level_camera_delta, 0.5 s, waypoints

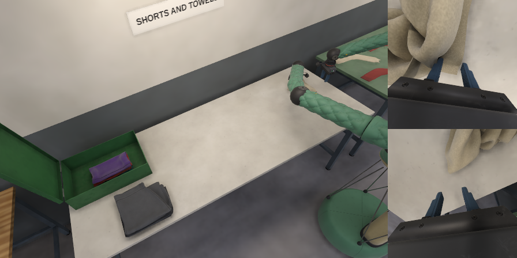R 896 1181 1470, -1 100 0, -16 0 99, 45. L 689 1292 1524, -1 100 -1, -52 -1 -86, 44. Base. Camera 1317, -8 75 66, 99 11 0

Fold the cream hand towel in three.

R500500500 L501511503500500500500
